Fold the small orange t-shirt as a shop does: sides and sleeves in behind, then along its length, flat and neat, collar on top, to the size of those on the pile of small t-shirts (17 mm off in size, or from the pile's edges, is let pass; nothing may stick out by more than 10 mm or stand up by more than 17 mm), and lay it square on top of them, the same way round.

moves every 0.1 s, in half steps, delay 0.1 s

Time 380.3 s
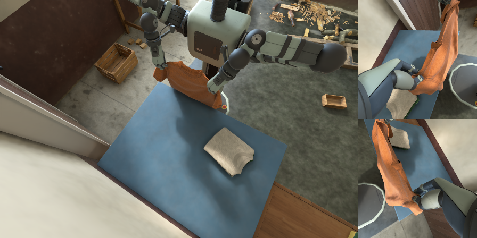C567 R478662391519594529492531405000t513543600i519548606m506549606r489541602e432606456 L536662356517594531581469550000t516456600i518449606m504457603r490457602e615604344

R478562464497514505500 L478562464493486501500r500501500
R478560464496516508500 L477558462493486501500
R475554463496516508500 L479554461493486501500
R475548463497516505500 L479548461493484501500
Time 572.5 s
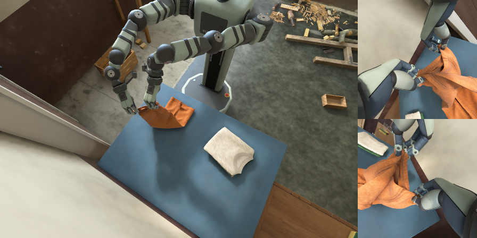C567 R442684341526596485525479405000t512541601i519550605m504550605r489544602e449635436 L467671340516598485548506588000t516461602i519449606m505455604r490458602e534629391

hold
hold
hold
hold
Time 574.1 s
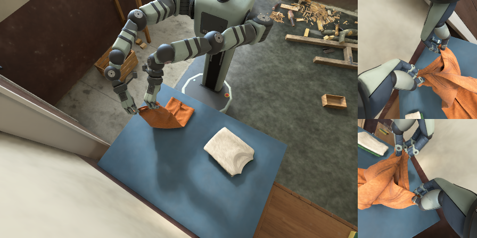C567 R442684341525596485525479405000t512541601i519550605m504550605r489544602e448635437 L468671340516598485548506588000t516461602i519449606m505455604r490458602e534630391

R510500512 L513500513 B509500500
R508500509 L510502510 B506500500
L509498508
hold
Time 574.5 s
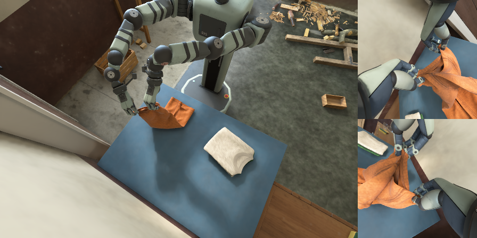C567 R442685340526596486525479405000t512541601i519550605m504550605r489544602e444634437 L467672339516598485548506588000t516461602i519449606m505455604r490458602e534631385

hold
hold
hold
hold
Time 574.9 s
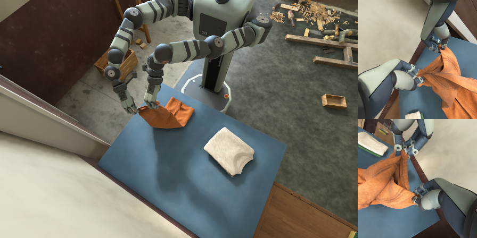C567 R442684341525596485525479405000t512541601i519550605m504550605r489544602e444634438 L468671340516598485548506588000t516461602i519449606m505455604r490458602e534631385

hold
hold
hold
hold
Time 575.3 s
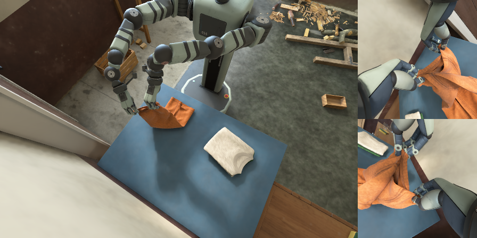C567 R442684340525596486525479405000t512541601i519550605m504550605r489544602e444634438 L467672340516598485548506588000t516461602i519449606m505455604r490458602e534631385

hold
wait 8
R504498502 Le496492511
Le491486518
L505498503e491486520
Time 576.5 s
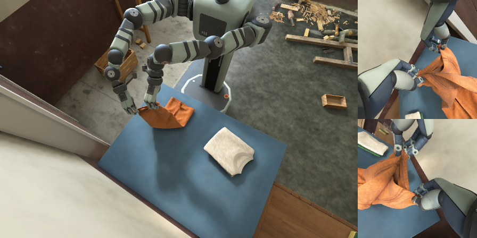C567 R442684340525596486525479405000t512541601i519550605m504550605r489544602e444634438 L467672340516598485548506588000t516461602i519449606m505455604r490458602e533630386

Le491490518
hold
Le493494513
hold
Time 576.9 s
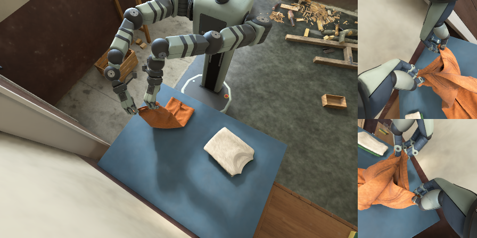C567 R442684341525596485525479405000t512541601i519550605m504550605r489544602e444634438 L467672340516598485548506588000t516461602i519449606m505455604r490458602e532628389

Le494492515
hold
R504498502501502502500 L508498501501504502500
R504498502501504504500 L510500500504510505500
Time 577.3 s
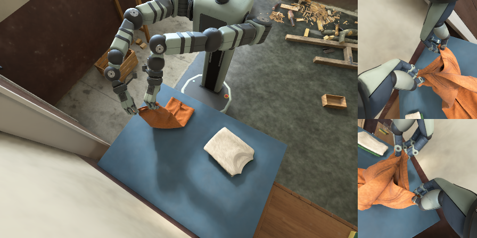C567 R442684340525596486525479405000t512541601i519550605m504550605r489544602e444634438 L467672340516598485548506588000t516461602i519449606m505455604r490458602e532626391

R507498499502506506500 L513500497505516506500e540486447
R508498501503508507500 L513498497505518506500
R508498501503508507500 L512498498505516506500
R506498501502506509500 L510498500505516506500
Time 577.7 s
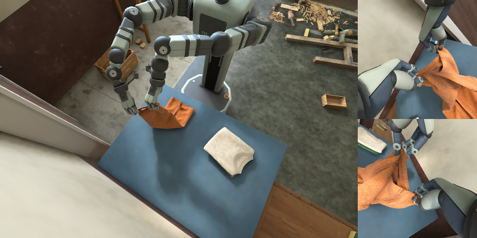C567 R443684340522597486522482404000t512541601i519550605m504550605r489544602e444632438 L468672339511598487556505583000t516461602i519449606m505455604r490458602e539623381

R506498501502506506500 L509498498505516506500
R507498499502508506500 L510498497505518506500e535496470
R507500499503508507500 L509498498506518508500e534496472
R507498499503506507500 L509498498506516508500e532496476
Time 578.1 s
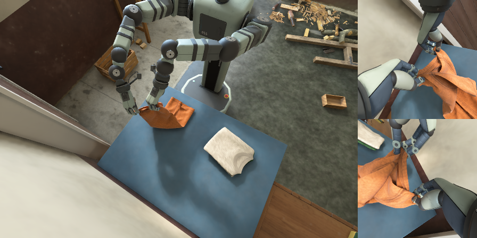C567 R443684340516598487518484403000t512541601i519550605m504550605r489544602e444630438 L469672338506599489565505576000t516461602i519449606m505455604r490458602e547623374

R504498502502504506500 L507498499504512505500
hold
hold
hold
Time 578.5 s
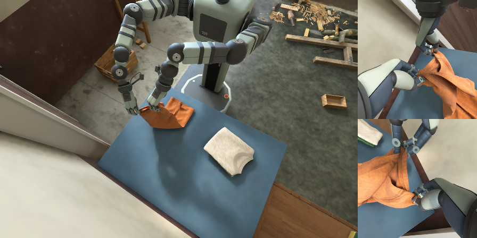C567 R444684340512599488515486402000t512541601i519550605m504550605r489544602e445629438 L470672338501600491571505570000t516461602i519449606m505455604r490458602e551622371

hold
hold
hold
Le501484507
Le503468516
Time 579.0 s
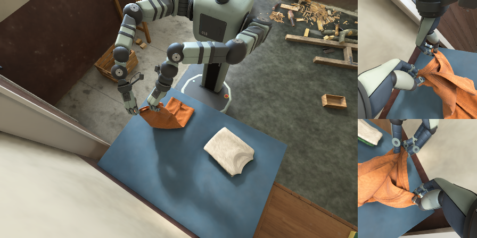C567 R444684340512599488515486402000t512541601i519550605m504550605r489544602e445629438 L469672338502600491571505570000t516461602i519449606m505455604r490458602e551622371

Le500460523
Le499464524
R504498502 Le497464525
Le494466528
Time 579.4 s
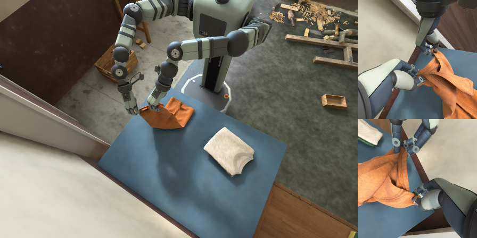C567 R444684340512599488515486402000t512541601i519550605m504550605r489544602e445629438 L469672338502600491571505570000t516461602i519449606m505455604r490458602e552614374

L506498501e494468531
Le492472532
Le489474534
Le486476537
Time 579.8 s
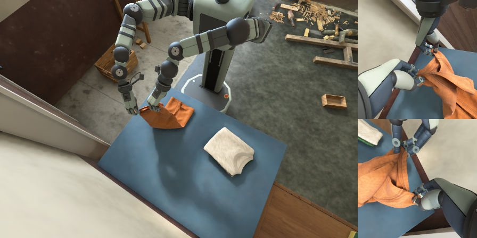C567 R444684340512599488515486402000t512541601i519550605m504550605r489544602e445629438 L469672338501600491571505570000t516461602i519449606m505455604r490458602e551607381

Le485480535
hold
L506498501
hold
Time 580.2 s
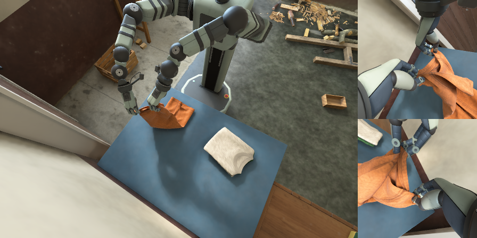C567 R444684340512599488515486402000t512541601i519550605m504550605r489544602e445629438 L469672338501600491571505570000t516461602i519449606m505455604r490458602e549602387

hold
hold
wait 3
R503500503 L504498502
R504500505 L507498505 B502500500
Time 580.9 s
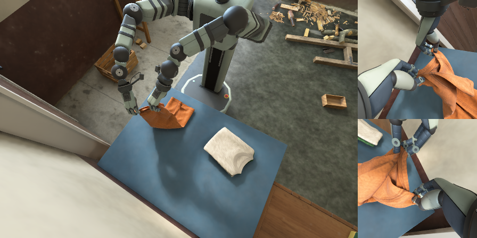C567 R444684340512599488515486402000t512541601i519550605m504550605r489544602e445629438 L470672338501600491571505570000t516461602i519449606m505455604r490458602e549602387

R506498508 L509498508 B504500500
R509498511 L509496508 B505500500
R510500512 L509498511 B507500500
R513500516 L513498516 B508500500
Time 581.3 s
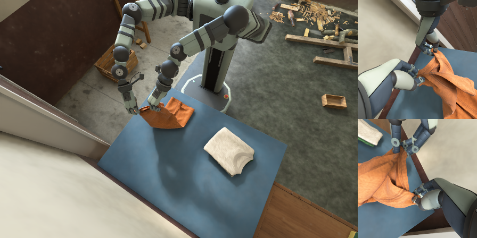C567 R444684340512599488515486402000t512541601i519550605m504550605r489544602e443628438 L470672338501600491571505570000t516461602i519449606m505455604r490458602e549601386

R512498518 L515498519 B510500500
R515500521 L516498520 B511500500
R516498523 L516496523 B513500500
R517500525 L517496525 B514500500
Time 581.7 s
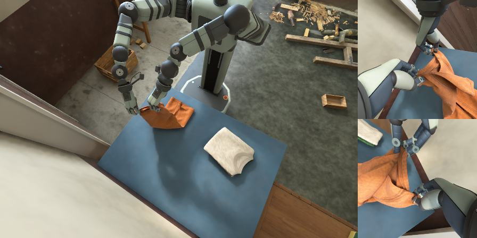C567 R444684340512599488515486402000t512541601i519550605m504550605r489544602e439628439 L470672338501600491571505570000t516461602i519449606m505455604r490458602e549599384

R517500525 L520498525 B515500500
R520500528 L521500526 B515500500
R521498529 L520496528 B516500500
R519498531 L521496529 B517500500
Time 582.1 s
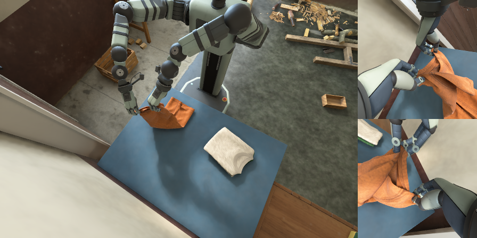C567 R444684340512599488515486402000t512541601i519550605m504550605r489544602e433626439 L470672338501600491571505570000t516461602i519449606m505455604r490458602e549596380

R519498531502500499500 L522496531 B517500500
R519500531 L521500529 B517500500
R522500531 L521498529 B517500500
R521500532e488510523 L522498531 B517500500
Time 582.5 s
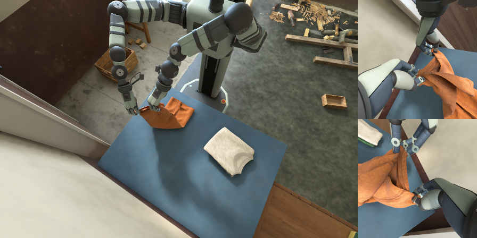C567 R444684340512599488515486402000t512541601i519550605m504550605r489544602e428625438 L470672338501600491571505570000t516461602i519449606m505455604r490458602e548592376

R521500529500500500500e489508522 L521496529 B517500500
R519500531 L521498529 B516500500
R520498528 L520498528 B516500500
R519500526500500500500 L519498526500498500500 B515500500
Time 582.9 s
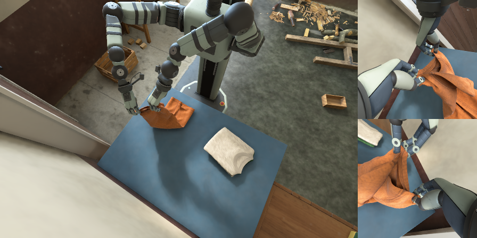C567 R444684340512598488515486402000t512541601i519550605m504550605r489544602e422626437 L470672338501600491571505570000t516461602i519449606m505455604r490458602e547590372

R517498525 L517496525 B514500500
R516498523 L518498522 B513500500
R515498521 L518498522 B512500500
R514500520 L515498519 B510500500
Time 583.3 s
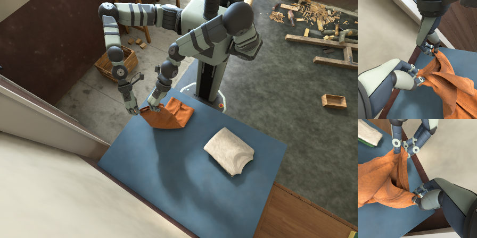C567 R444684340512598488515486402000t512541601i519550605m504550605r489544602e417626436 L469672338501600491571505570000t516461602i519449606m505455604r490458602e545587369

R513500516 L513498516 B509500500
R511498514 L511496514 B507500500
R509498511 L510496512 B506500500
R506500508 L508498507 B504500500
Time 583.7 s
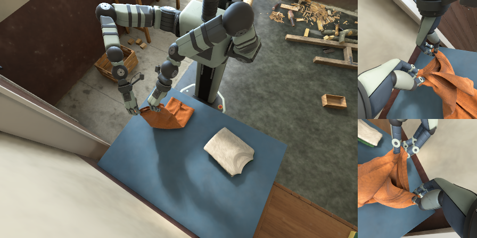C567 R444684340512598488515486402000t512541601i519550605m504550605r489544602e415626435 L470672338501600491571505570000t516461602i519449606m505455604r490458602e545586367

R505500506 L507498505
B501500500
hold
hold
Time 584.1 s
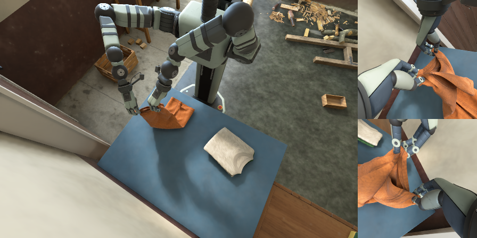C567 R444684340512598488515486402000t512541601i519550605m504550605r489544602e414626435 L470672338501600492571505570000t516461602i519449606m505455604r490458602e544586367

hold
hold
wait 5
R500504487503504500500 L501506482
R497512471507506502500 L497516461502498499500
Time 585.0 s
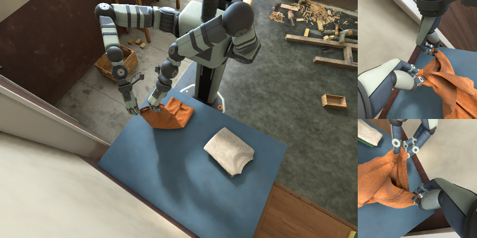C567 R444684340512598488515486402000t512541601i519550605m504550605r489544602e414626435 L470672338501600492571505570000t516461602i519449606m505455604r490458602e544586367

R492520455508506504500 L494524441503498497500
R490524446507506502500 L490528431503498497500
R489526442505508503500 L491532425503498497500
R489528442505508503500 L490534424503498497500
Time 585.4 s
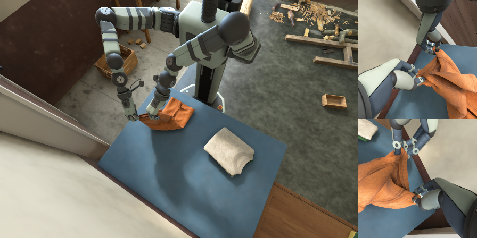C567 R442688332511599492511491401000t512541601i519550605m504550605r489544602e417625425 L468677328503600493570503571000t516461602i519449606m505455604r490458602e541590361

R490528444507508502500 L491536425502498499500
R492528445507508502500 L493538428502498499500
R494530448507508505500 L496540431503500500500
R495532453507508505500 L495542437504504499500
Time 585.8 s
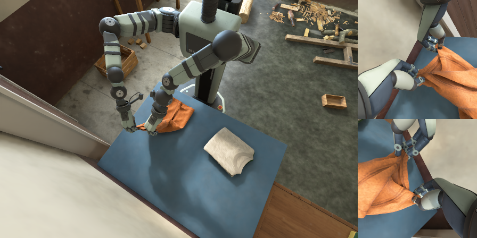C567 R440694320510599497505496400000t512541601i519550605m504550605r489544602e423627412 L465685312505600495569500573000t516461602i519449606m505455604r490458602e537599353

R498534456507508505500 L498546440504506499500
R498536456507508505500 L499550442504506499500
R498538456507508505500 L499552444504506499500
R500538459507508505500 L499552447504506499500
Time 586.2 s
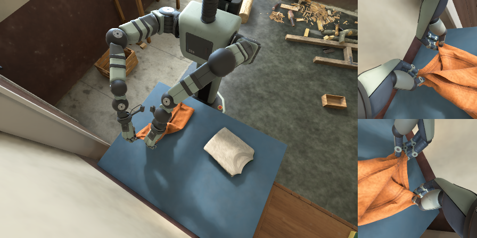C567 R438701310507600502500502400000t512541601i519550606m504550605r489544602e431631400 L464695299506600499571497570000t516461602i519449606m505455604r490458602e534610346

R501536463507508505500 L499552452504506499500
R502534468507510505500 L499550457504506499500
R503532472504508505500 L498550463504506499500
R502534478503508503500 L501548469504506499500
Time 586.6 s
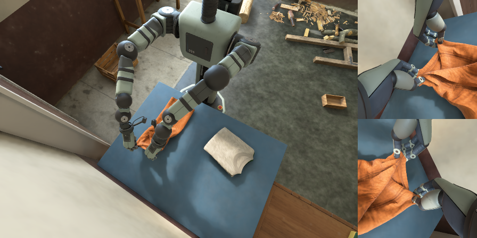C567 R438710301504600507493507400000t512541601i519550606m504550605r489544602e442638390 L464706289508600502574493567000t516461602i519449606m505455604r490458602e531622340

R502534480503508503500 L500546472506504501500
R503532482503508503500 L500544474504504502500
R502530486504508505500 L501540479504504502500
R505520491503506503500 L503532485503504500500
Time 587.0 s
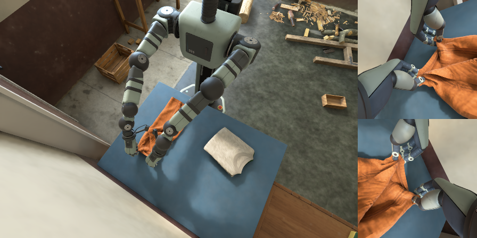C567 R438717296503600509488510401000t512541601i519550606m504550605r489544602e454648383 L463716282508600505576491564000t516461602i519449606m505455604r490458602e529636338

R507504497500504503500 L502518493
L501504502500502500500
R499496508
hold
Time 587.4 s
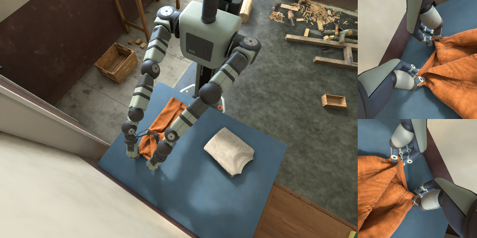C567 R439720294502599510484511402000t512541601i519550606m504550605r489544602e463656380 L463720279508599507578490562000t516461602i519449606m505454604r490458602e528643338

hold
hold
hold
Rt505524485i498478490 L503498503t501472482i497525488m499509495
R501496507498500501500t503511495i498486495m500493497r501502500e491492502 Lt499485493i498516494m499504498r500497500
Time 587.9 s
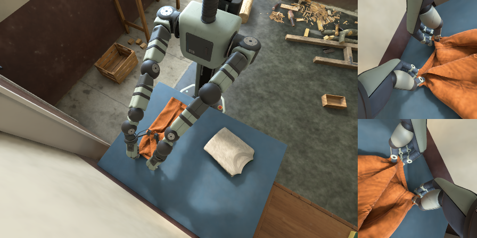C567 R439720294502599510484510402000t512541601i519550606m504550605r489544602e463656380 L463720280508599507578490562000t516461602i519449606m505454604r490458602e528643337

Rt501495502i499496499m500498499r501505500e484484503 L501498502498500501500t497503500i499506498m499498500r500493500
R501496507497500500500t501489504i500499500m500499500 Lt497508502i499503499m500498501
R502498509496500501500t501485503i500501499m500502499r500506500 L501496502t496512502i498500499m500495501r500493500
R501496507496500501500t501488502i500500499m500501500r500502500 L501496502498500501500t496509502i499501499m500497500r500497500
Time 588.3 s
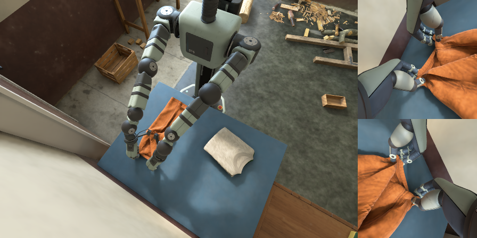C567 R439720294502600509484509402001t512536603i518550606m504549605r490548602e460653380 L463720279508600506578490562001t515465603i518450606m503452605r490453602e528643337

Ri500503499m500504500r500504500 L500496503t497510501i499497499m500495500r500496500
R504496505497500500500t500499500i500502500m500502500r500501500 L500496503t500502500i500499500m500499500r500499500
R505496506t499498500i500504501m500504500r500504500 L501494502498500501500t501502500i500496500m500497500r500496500
R502494506496500501500t499499500i500502501m500502500r500502500 L501496502t501499500i500498501m500499500r500498500
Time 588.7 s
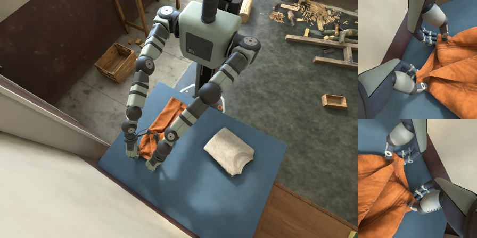C567 R438720294501600507484507402014t513525605i518552605m504552605r490552602e457651381 L462720279507600506578491562015t511476605i517449605m503448605r490448602e528643338

Rt500496500i500504500m500504500r500504500 L501494502500500503500t501503500i500495500m500496500r500495500
R501494507497500500500t500499500i500501500m500501500r500501500 Lt500501500i500499500m500499500r500499500
R502494506497500500500t500496500i500504500m500504500r500504500 L503494503498500501500t500504500i500496500m500496500r500496500
R501492504t500499500i500501500m500501500r500501500 L503494503t500501500i500499500m500499500r500499500
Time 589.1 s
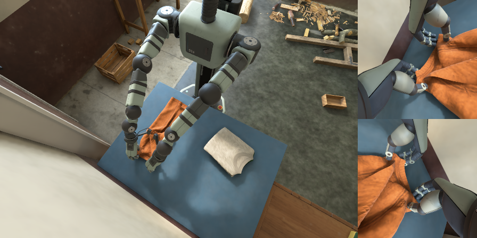C567 R439719293501600505484505401020t513523605i518555605m504556605r490556602e455648382 L462719279506600505578492562019t513477605i517445605m503445605r490444602e528643337

R502490506497498500500t500497500i500503500m500503500r500503500 L503488503497502503500t500503500i500496500m500496500r500496500
R503484507496496501500t500499500i500501500m500501500r500501500 L504484505498504504500t500501500i501500500m500499500r500499500
R500476510496494501500t500497500i500503500m500502500r500503500 L505474503498506504500t500503500i500497500m500497500r500497500
R499470508498494501500t500499500i500501500m500501500r500501500 L507468505498508504500t500501500i500499500m501500500r500499500
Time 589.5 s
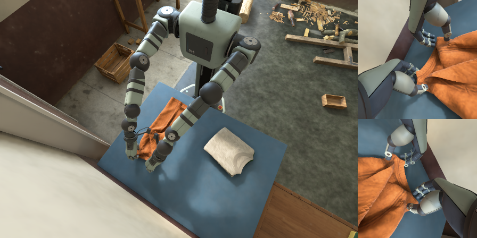C567 R439717293501600503485503401025t512521605i518558606m504558605r490558602e452646383 L462718278504600504579494561024t512479605i518442605m503442605r490441602e529641337

R499466508500494500500t500498500i500502500m500502500r500502500 L508464504495508504500t500502500i500498500m500498500r500498500
R502466509497494500500m500501500r500501500 L508466501495508504500t500501500m500499500r500500501
R500468510497494500500t500498500m500501500r500501500 L507468502498508504500t500502500i500499500m500498500r500499500
R500474510497492500500 L507472505498508504500t500501500m500499500
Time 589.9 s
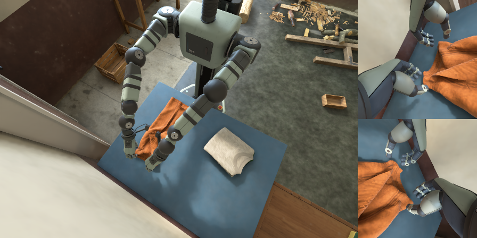C567 R438711294500600501490501401028t512519605i518560606m503560605r490560602e448640386 L463711278502600501582498557027t512481605i518440605m503440606r490440602e533634336

R502480512500486500500 L510476502497516503500
R500484516500480500500i500501500m500501500r500501500 L514480504498524501500t500499500i500501500m500501500r500501500
R499488518500478500500 L516484507500528500500r500501500
R499488524500476500500 L519484508500528500500
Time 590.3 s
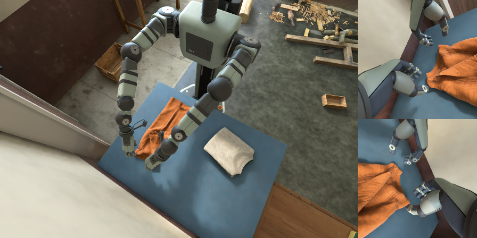C567 R438707296500600500500500400030t512518605i518560606m503561605r490561602e445636388 L464706279500600500588500547029t512481605i518440605m503439606r490439602e536630334

R500488528500476500500e475498517 L522484511500530500500m500501500
R499488531500476500500t500499500 L526484513500530500500t500499500i500501500m500501500r500501500
R501490533500476500500 L528486516502528499500
R500488536500476500500r500501500 L531486516502528499500t500499500
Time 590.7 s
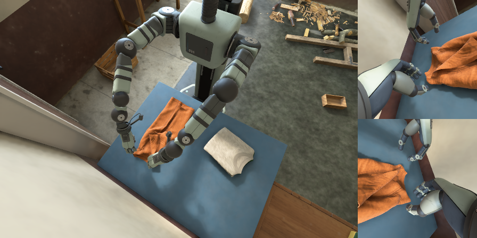C567 R438705301500600500517500401031t512518605i518561606m503561605r490562602e439634392 L468703280500600500596500528027t512480605i518441605m503441605r490440602e541628332

R500490538500476500500 L533486515500528500500m500501500r500501500
R499490540500476500500i500501500m500501500 L534486516501528502500t500499500
R499492540502476499500 L532488518501530502500i500501500m500501500
R499492537502476499500 L532488518500530500500t500499500i500502500m500501500r500501500
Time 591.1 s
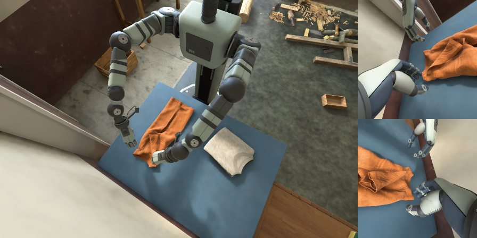C567 R438702308500600500534500406032t512517605i518561606m503561605r490562602e434631398 L474701283500600500600500508025t512480605i518442605m503442605r490442602e546625331

R499492534500476500500 L531490516500528500500m500501500
R499494534500476500500t501499500 L530490515500528500500t500498500m500502500
R501494533500476500500 L527492514500530500500m500501500r500501500
R501494527500476500500r500501500 L523492512500530500500
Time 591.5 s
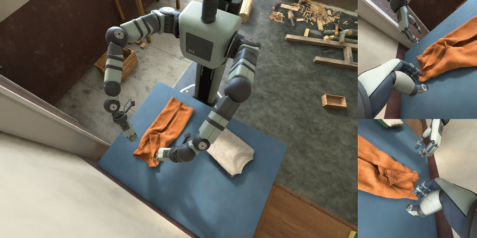C567 R437701315500600500550500413032t512517605i518562606m503562605r490562602e430628402 L480699286500600500599500487022t512479605i518444605m503443605r490442602e550624329

R500494523500476500500t500499500 L520494512502528499500i500501500m500501500r500501500
R499496518500478500500 L518494509502526499500
R502496512500486500500 L511494507500518500500
hold
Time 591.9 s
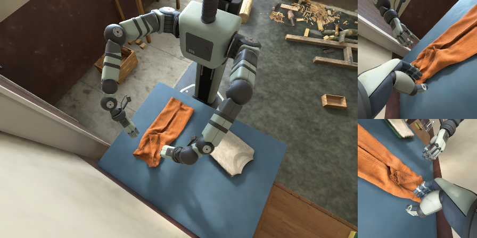C567 R437700319500600500563500423033t513516605i518562606m503562605r489563602e429627404 L484698288500600500594500467020t513477605i518444605m503444605r490443602e551626328

hold
hold
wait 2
L500500503
hold
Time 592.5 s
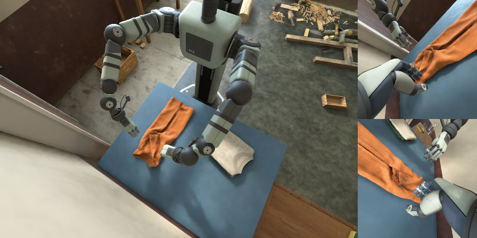C567 R437700320500600500565500424034t513516605i518562606m503562605r489563602e429627404 L485697288500600500593500463020t513477605i518445605m503445605r490444602e551627328

L501498504
hold
hold
L495500509501494502500t500501500i500499500m500499500r500499500
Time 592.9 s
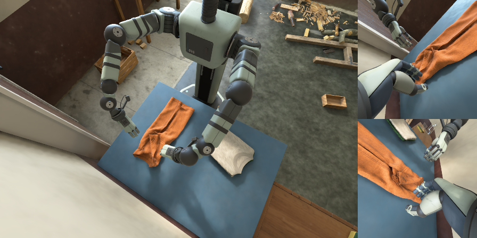C567 R437700320500600500565500424034t513516605i518562606m503562605r489563602e429627404 L485697288500600500593500464020t513477605i518445605m503445605r490444602e551627328

L489502519500488503500
L483502527500484503500t500502500i500498500m500498500r500498500
L480502529500484503500t500501500i500499500m500499500r500499500
L478504533501484504500t500502500i500497500m500497500r500498500
